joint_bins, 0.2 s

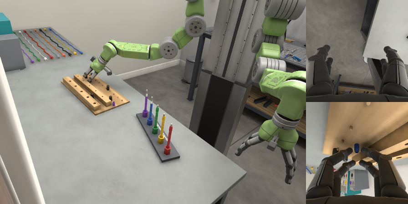R joints 56 -15 44 60 158 60 83, 361 -643 44, 28 -55 -79, 89 46 0, 19, tips 18 -17 147, 18 17 147, -18 13 146, -18 -12 146. L joints 26 -16 72 55 122 145 -174, 452 375 178, 0 0 -100, 0 -100 0, 126, tips 18 74 147, 18 -74 147, -18 -74 147, -18 74 147. Torso joints 840. Base. Camera 1054 394 670, -67 -51 -54, -65 76 8

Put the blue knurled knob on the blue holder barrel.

128 128 128 128 128 128 128 42 128 128 128 128 127 128 128 128 128 128 128 128 128 128 128 128 128 128 128 255 128 128 128 128 128 128 128 128 128 128 128 128 128 128 128 128
